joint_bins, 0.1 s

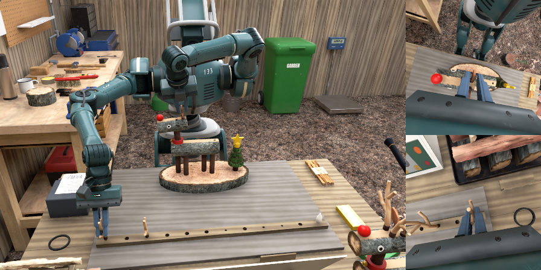R joints 90 35 -99 56 -93 63 -156, 679 -305 931, 37 0 -93, -1 -100 0, 7. L joints 130 -7 -113 66 -24 102 64, 358 -62 1152, -42 10 -90, 1 99 11, 16. Torso joints 386. Base. Camera 1350 -120 1556, -88 12 -46, 13 99 1

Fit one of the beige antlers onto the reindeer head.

134 132 128 140 127 134 135 0 128 126 129 118 127 137 123 37 128 128 128 128
